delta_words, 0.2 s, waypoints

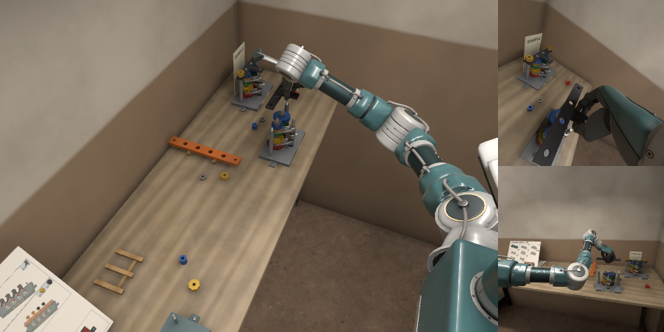R 123 685 930, -8 99 11, 40 -8 91, 18, tips 15 31 124, 23 64 125, 6 64 124, -10 43 56, -22 42 51. Base. Camera 924, 0 74 67, 100 0 0

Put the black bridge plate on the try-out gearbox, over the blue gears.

R up 2 near 2 tipaway 0 close 14t503529488i498484494m499487494r500500500l500500500 B456482500
